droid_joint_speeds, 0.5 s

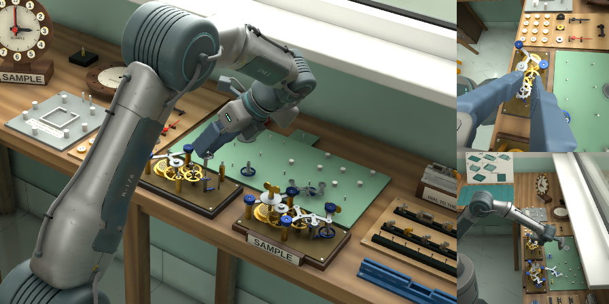R joints 19 32 92 37 74 80, 581 -35 81, -1 62 -79, 90 -34 -27, 18. Torso joints 25. Base. Camera -617 -439 934, 79 24 -56, 32 -95 5

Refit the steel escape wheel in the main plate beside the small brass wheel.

[0.00, 0.01, 0.01, 0.00, -0.02, -0.01, 0.89, 0.000, 0.000, 0.000, 0.000]
